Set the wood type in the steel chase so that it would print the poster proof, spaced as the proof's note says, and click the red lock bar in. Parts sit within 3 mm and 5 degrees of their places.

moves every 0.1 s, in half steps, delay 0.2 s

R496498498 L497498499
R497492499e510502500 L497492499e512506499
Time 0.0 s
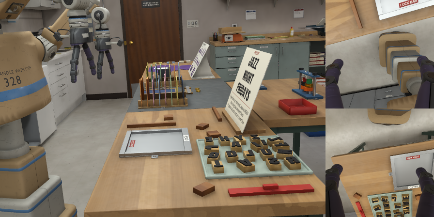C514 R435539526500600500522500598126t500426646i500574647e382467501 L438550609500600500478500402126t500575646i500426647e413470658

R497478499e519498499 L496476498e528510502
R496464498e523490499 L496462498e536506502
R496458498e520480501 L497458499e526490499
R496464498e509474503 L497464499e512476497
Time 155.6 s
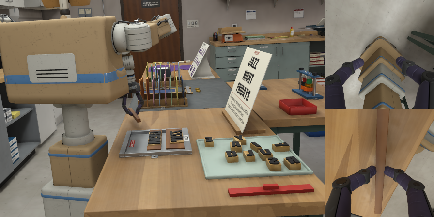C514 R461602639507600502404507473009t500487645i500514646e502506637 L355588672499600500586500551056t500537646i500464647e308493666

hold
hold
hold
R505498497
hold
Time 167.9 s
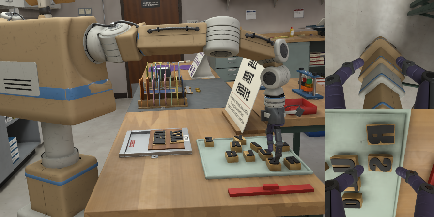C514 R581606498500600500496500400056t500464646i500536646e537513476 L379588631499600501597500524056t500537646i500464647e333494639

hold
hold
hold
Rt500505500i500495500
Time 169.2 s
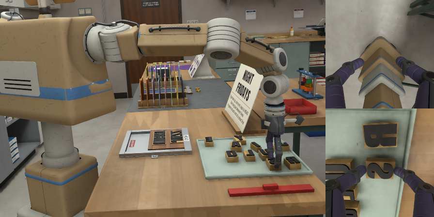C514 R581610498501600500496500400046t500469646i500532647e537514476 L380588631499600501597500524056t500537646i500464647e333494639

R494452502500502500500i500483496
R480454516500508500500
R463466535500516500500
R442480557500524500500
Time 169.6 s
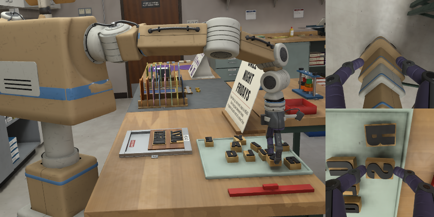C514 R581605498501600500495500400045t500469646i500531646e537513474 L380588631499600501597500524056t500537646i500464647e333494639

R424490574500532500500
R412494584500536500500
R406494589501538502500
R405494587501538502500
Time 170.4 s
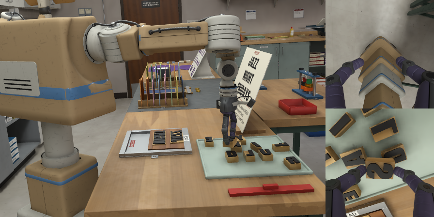C514 R547600531502600500448501414045t500469646i500531646e539509485 L379588631499600501597500524056t500537646i500464647e333494639

R401498585501538502500
R401498585501540502500
R402500584501540502500
R402500584501540502500e473500620
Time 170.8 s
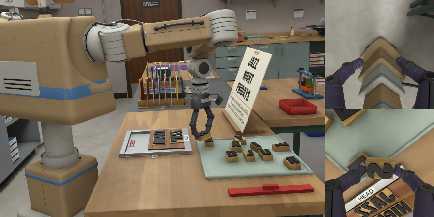C514 R526600550502600500426501432045t500469646i500531646e540507508 L379588632499600501597500524056t500537646i500464647e333494639

R400500583501540502500e458498623
R398502584501540502500e450502619
R398502584501540502500e437502613
R398504582501540502500e427500606
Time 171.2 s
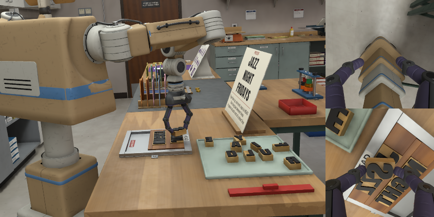C514 R505600568502600499410501457045t500469646i500531646e531507534 L379588632499600501597500524056t500537646i500464647e333493639

R402504579503538501500e416496596
R407502573503536501500e416498582
R418502564501532502500
R438502545501524502500
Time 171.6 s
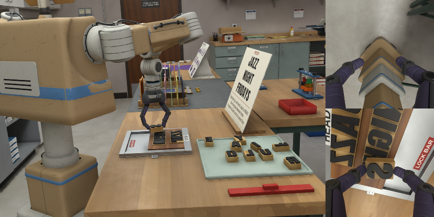C514 R483602585501600499401501484045t500469646i500531646e513507555 L379588632500600501597500524056t500537646i500464647e333493639

R459500528503516501500
R480498514503508501500
hold
R501498497
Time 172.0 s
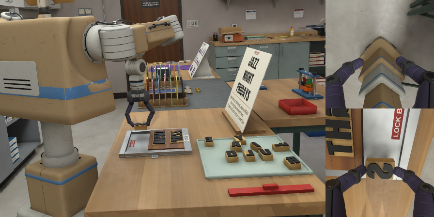C514 R471602594501600499400501500045t500469646i500531646e504509561 L379588632500600500597500524056t500537646i500464647e333493639

hold
hold
hold
R502498496
R504498495
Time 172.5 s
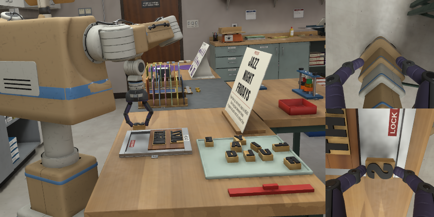C514 R470603595501600500400501501045t500469646i500531646e504509561 L379588632500600500597500524056t500537646i500464647e333494639

R504498495
hold
hold
R502518496
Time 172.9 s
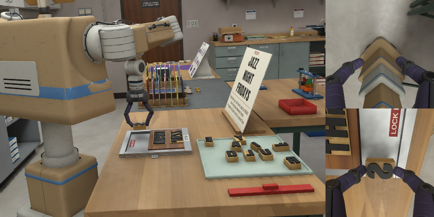C514 R471603595501600500400501501045t500469646i500531646e504509561 L379588632500600500597500524056t500537646i500464647e333494639

R502538496
R502532499
R501516502
R501508502
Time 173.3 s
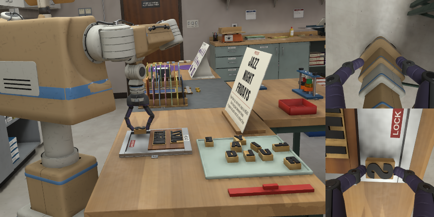C514 R471608595501600500400501501045t500469646i500531646e504513562 L379588632500600500597500524056t500537646i500464647e333494639

R500506500501500502500
hold
hold
Rt500509498i500487497
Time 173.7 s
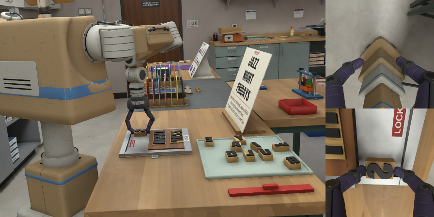C514 R471610595500600500400500501045t500469646i500531646e504514562 L379588632500600501597500524056t500537646i500464647e333494639

Rt500503499i500495499
Rt500499500i500501500
Rt500497500i500503500
Rt500497500i500503500
hold
R501494497
R502478496
R505460494500502500500
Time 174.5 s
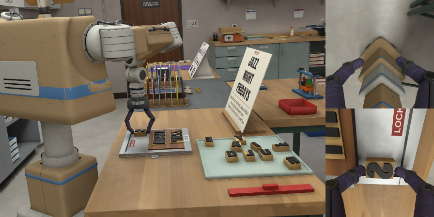C514 R471610595500600500400500501051t500466646i500534646e504514562 L379588632500600500597500524056t500537646i500464647e333494639

R523454487500510500500t500499500
R546458478500522500500
R576470465500534500500e553468457
R598480455500544500500e561468444
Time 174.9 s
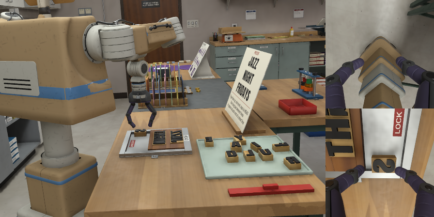C514 R476602593500600500400500509053t500465646i500535646e509509558 L379588632500600500597500524056t500537646i500464647e333493639

R608484448498550501500e569482431
R614486446498552501500e566490423
R618490446499554498500
R618490446499554498500
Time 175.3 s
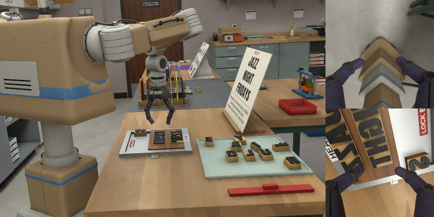C514 R499598584500600500410500543053t500465646i500535646e524504543 L379588632500600500597500524056t500537646i500464647e333494639

R616492447500552500500
R615496445499552498500
R616498447499552498500
R615500448501552497500e519504446
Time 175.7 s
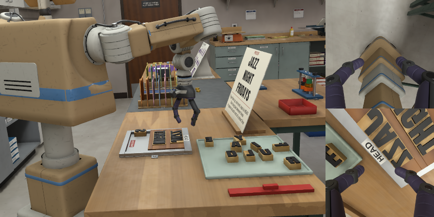C514 R525597573500600500434500575053t500465646i500535646e535505525 L379588632500600500597500524056t500537646i500464647e333494639

R615504448501554497500e514506457
R615504448499554498500e510508469
R605506452499548498500e504512488
R594506457501542497500
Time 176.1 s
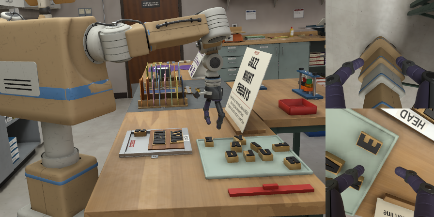C514 R547598564500600500464500593053t500465646i500535646e538506516 L379588632500600501597500524056t500537646i500464647e333494639

R568506468501532497500
R546504478501522497500
R522498490499510498500
R505496497499504498500
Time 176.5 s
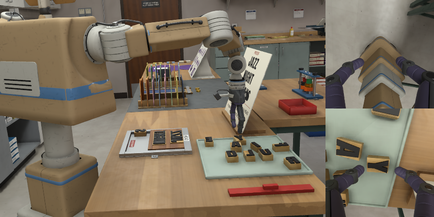C514 R567600555500600500494500600053t500465646i500535646e539509514 L380588632500600501597500524056t500537646i500464647e333494639

hold
hold
hold
hold
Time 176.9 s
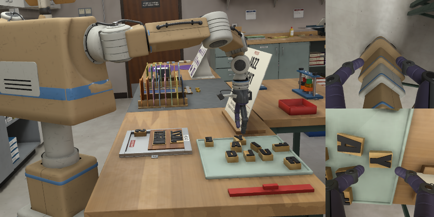C514 R568600555500600499496501600053t500465646i500535646e539509514 L379588632499600501597500524056t500537646i500464647e333494639

R494498499
R493498500
R494496502
hold
hold
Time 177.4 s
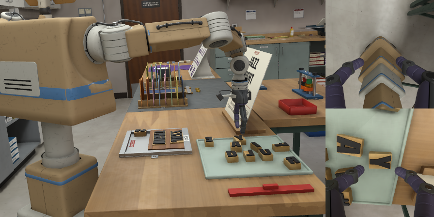C514 R567600555500600499496501600053t500465646i500535646e539509514 L379588632499600501597500524056t500537646i500464647e333494639

hold
R495518496500498500500
R495536496
R495542496
R496534498
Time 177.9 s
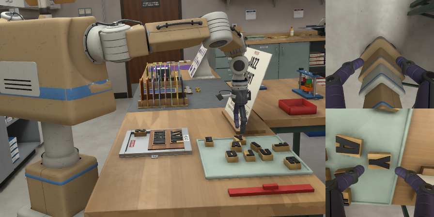C514 R567602555500600499495501600053t500465646i500535646e539510514 L379588632500600501597500524056t500537646i500464647e333494639

R497518499503500501500
hold
hold
hold
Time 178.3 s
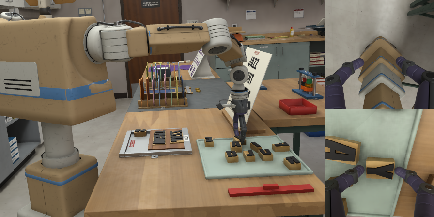C514 R567610555500600500495500600053t500465646i500535646e539514515 L379588632499600501597500524056t500537646i500464647e333494639

Rt500505500i500495500
hold
hold
R496498498t500501500i500498500
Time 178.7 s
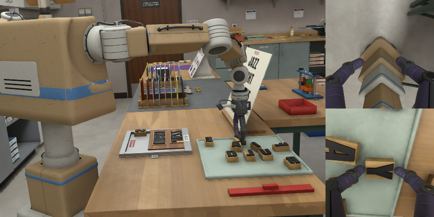C514 R567609555500600500495500600048t500467646i500532646e539514515 L379588632500600501597500524056t500537646i500464647e333494639

Rt500505499i500491498
Rt500509498i500485497
R499484498t500511498i500483496
R499460498t500512497i500483496
R491450501500490500500
R476458504499472498500
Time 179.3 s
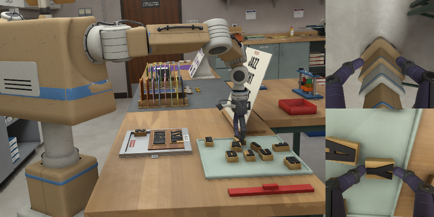C514 R567609555500600500495500600046t500468646i500531646e539514515 L379588632499600501597500524056t500537646i500464647e333494639

R461472510499450498500
R445482516500428500500
R433488519498412501500
R431490520498406501500
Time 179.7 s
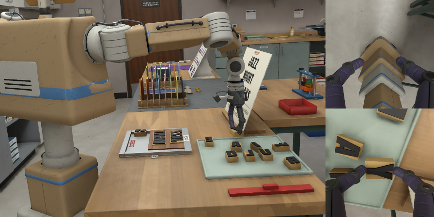C514 R561600557501600500467500595045t500469646i500531646e539508512 L379588631499600501597500524056t500537646i500464647e333494639

R428492523500402500500e496482515
R428492523501402502500e493480522
R427492521498402501500e492482527
R427492521498402501500e491486530
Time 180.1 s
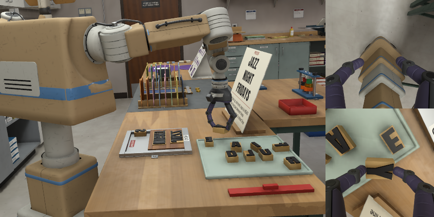C514 R546599562501600500413501550045t500469646i500531646e538504514 L379588632499600501597500524056t500537646i500464647e333494639

R427492521500400500500e488484535
R428494523501402502500
R428496523498402501500
R428496523498402501500
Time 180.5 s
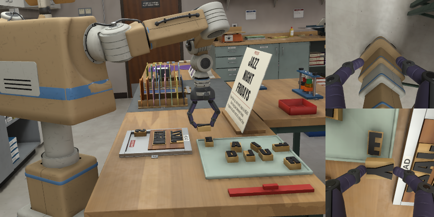C514 R531598566501600500402501478045t500469646i500531646e536501521 L379588632499600501597500524056t500537646i500464647e333494639

R430498521500402500500
R427498521501400502500e475486549
R429498520501402502500
R431500520500404500500
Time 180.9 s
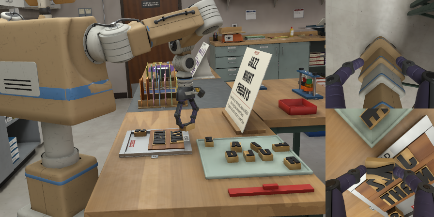C514 R515598571501600500444500417045t500469646i500531646e531498531 L379588632499600501597500524056t500537646i500464647e333494639

R431502520500404500500
R429502520500402500500
R429502520500402500500e454492556
R428504523500400500500e451492556
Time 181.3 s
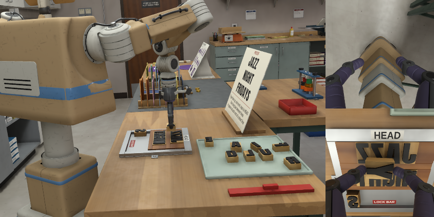C514 R500598576501600500513500401045t500469646i500531646e524497542 L379588632500600501597500524056t500537646i500464647e333494639

R430504521501402502500e449492549
R431506520499402503500e450500547
R433506519500406500500e446498544
R439506517500414500500e451502538
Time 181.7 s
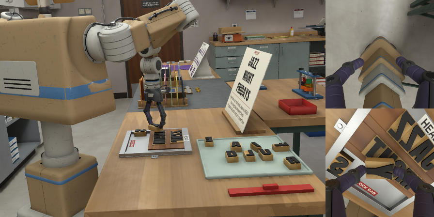C514 R484600581501600500577499436045t500469646i500531646e512495553 L379588632500600500597500524056t500537646i500464647e333494639

R451504514501430502500e459502528
R464502510501448502500e472502519
R481500504500470500500e483504511
R493498500500488500500e493502505
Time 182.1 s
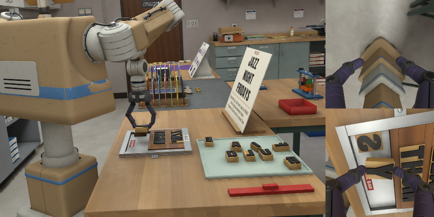C514 R472602585501600500600499490045t500469646i500531646e503495559 L379588632500600500597500524056t500537646i500464647e333494639

R501498497
hold
hold
hold
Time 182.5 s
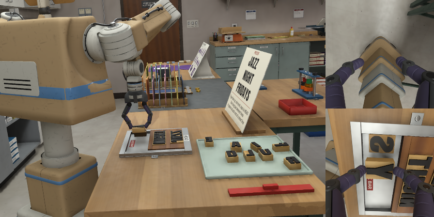C514 R470602585501600500600499500045t500469646i500531646e502495560 L379588632500600500597500524056t500537646i500464647e333494639

hold
R502498496
R504498495
hold
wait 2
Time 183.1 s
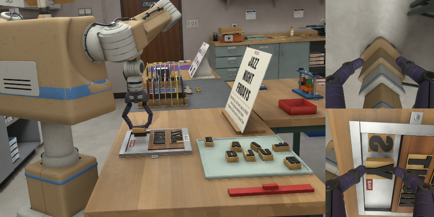C514 R471602585501600500600499499045t500469646i500531646e502495560 L379588632500600500597500524056t500537646i500464647e333494639

R501496502
R502498506
R501512504
R500526500
R500530500
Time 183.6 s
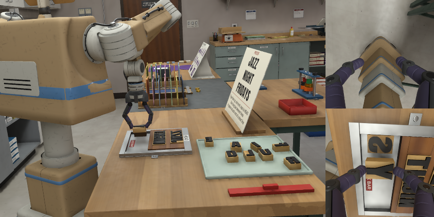C514 R471602586501600500600499499045t500469646i500531646e502496560 L379588632500600500597500524056t500537646i500464647e333494639

R501528502
R500518500
R500508500
hold
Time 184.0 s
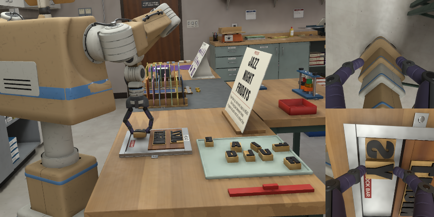C514 R471609587501600500600499499045t500469646i500531646e501501562 L379588632500600500597500524056t500537646i500464647e333494639

hold
hold
Rt500506499i500492499
Rt500501500i500499500
Rt500498500i500502500
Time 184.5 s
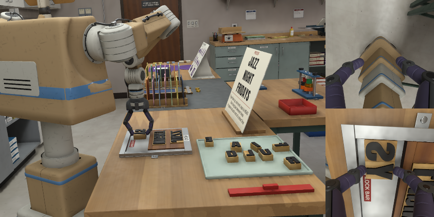C514 R471610587501600500600499499045t500469646i500531646e501501562 L379588632500600500597500524056t500537646i500464647e333494639

Rt500497500i500503500
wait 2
R499488496t500499500
R499468496i500501500
R510456490500506500500
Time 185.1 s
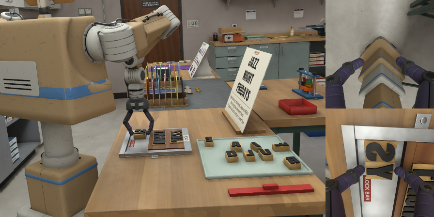C514 R471609587501600500600499499052t500466646i500534646e501501562 L379588632500600500597500524056t500537646i500464647e333494639

R531458481500516500500t500499500
R557468466500530500500
R579476453500544500500
R595482444499552503500e585502425
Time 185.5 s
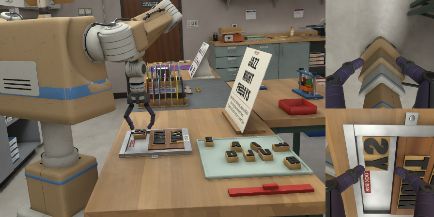C514 R475601584501600500600499491053t500465646i500534646e508494556 L379588632500600500597500524056t500537646i500464647e333494639

R602486440498556501500e588516413
R607490437500560500500e578522405
R607492437500560500500e570524397
R606494439499558498500e556526398
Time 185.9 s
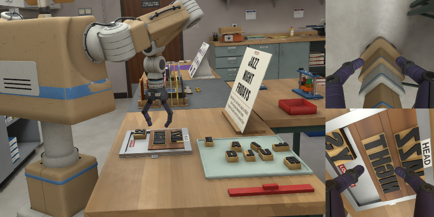C514 R496598573500600500588500452053t500464646i500535646e527496537 L379588632500600500597500524056t500537646i500464647e333494639

R610496437499560498500
R606498439499560498500
R608500438499560498500
R606502439499558498500
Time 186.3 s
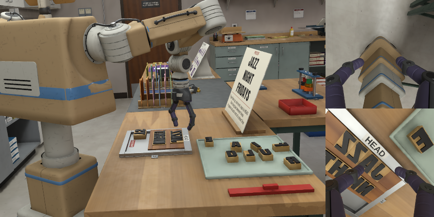C514 R520597560500600500558501419054t500464646i500535646e538501514 L379588632500600500597500524056t500537646i500464647e333494639

R604504439500558500500
R602506440500558500500
R594508446499552498500
R577506457499542496500
